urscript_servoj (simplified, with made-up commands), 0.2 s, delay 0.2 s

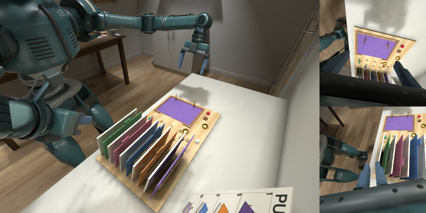R joints 88 75 -91 118 -50 65 -63, 361 -185 245, -11 72 -69, 99 11 -4, 14. L joints 75 46 -65 62 97 -98 90, 544 317 192, -11 -37 -92, 96 -28 -1, 110. Torso joints 387. Base. Camera 664 -380 522, -30 72 -63, 93 37 -2
right: servoj([1.5445, 1.3061, -1.5868, 2.0518, -0.8683, 1.1286, -1.1053])
right: rq_move(223)
left: servoj([1.3090, 0.8061, -1.1331, 1.0851, 1.6896, -1.7174, 1.5684])
left: rq_move(0)
set_torso([0.387])
set_base([0.000, 0.000, 0.0000])

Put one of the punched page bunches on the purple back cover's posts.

right: servoj([1.3526, 1.4899, -1.6677, 2.0856, -0.7499, 0.8563, -1.1140])
left: servoj([1.3090, 0.8057, -1.1335, 1.0841, 1.6889, -1.7171, 1.5677])
set_base([0.000, 0.000, -0.0001])
